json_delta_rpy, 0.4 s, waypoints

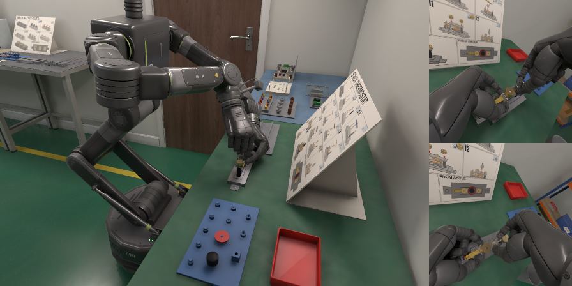R 511 -298 72, 1 0 -100, 62 -78 0, 6, tips 14 32 125, 16 62 126, 6 44 67, -10 41 59, -22 41 54. L 514 -265 33, -32 -83 -47, -93 36 0, 6, tips 15 -32 124, 16 -61 125, 7 -44 66, -10 -42 58, -22 -41 53. Base. Camera 628 -962 491, -25 83 -50, 95 30 1

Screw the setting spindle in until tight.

{"right": {"position": {"x": -1.0, "y": -0.4, "z": -0.2}, "rotation": {"roll": 0.0, "pitch": 0.5, "yaw": -0.6}, "grip": 0.12, "thumb": {"thumb_x": 1.0, "thumb_y": -4.2, "thumb_z": 0.2}, "index": {"index_x": 0.2, "index_y": 4.7, "index_z": 0.0}, "middle": {"middle_x": 0.0, "middle_y": 0.0, "middle_z": 0.4}, "ring": {"ring_x": 0.0, "ring_y": 0.1, "ring_z": 0.8}, "little": {"little_x": 0.1, "little_y": 0.0, "little_z": 0.8}}, "left": {"position": {"x": 0.1, "y": -0.2, "z": 0.4}, "rotation": {"roll": 0.1, "pitch": 0.0, "yaw": -0.1}, "grip": 0.00, "thumb": {"thumb_x": -0.6, "thumb_y": -6.9, "thumb_z": -1.7}, "index": {"index_x": 0.4, "index_y": 3.5, "index_z": -0.9}, "middle": {"middle_x": 0.0, "middle_y": 0.0, "middle_z": 0.1}, "ring": {"ring_x": 0.0, "ring_y": 0.1, "ring_z": -0.1}, "little": {"little_x": 0.2, "little_y": 0.0, "little_z": 0.1}}, "base": {"forward": -0.1, "left": 0.2, "turn_left": 0.0}}
